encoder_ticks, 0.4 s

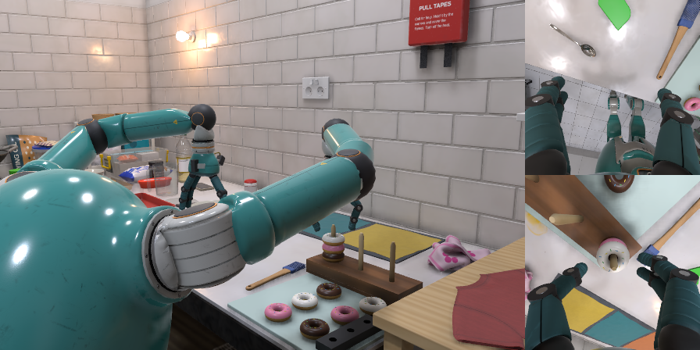R joints 125 48 -75 55 96 -98 -84, 663 -164 901, 1 2 -100, -50 86 1, 71, tips 0 -45 145, 12 43 147, -12 43 147. L joints 131 64 -76 100 -72 97 -24, 509 134 940, 0 0 -100, 0 -100 0, 126, tips 0 75 145, 12 -74 147, -12 -74 147. Torso joints 327. Base. Camera -360 -654 1246, 81 56 -19, 57 -82 -2
3471,2594,1199,2679,3144,934,1089,71,0,-45,145,12,43,147,-12,43,147,3538,2778,1187,3182,1231,3152,1776,126,0,75,145,12,-74,147,-12,-74,147,327,0,0,2048

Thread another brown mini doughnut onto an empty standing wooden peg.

3481,2590,1203,2669,3144,922,1085,71,0,-45,145,12,44,147,-12,43,146,3538,2779,1188,3182,1231,3152,1776,126,0,75,145,12,-74,147,-12,-74,147,327,0,0,2048
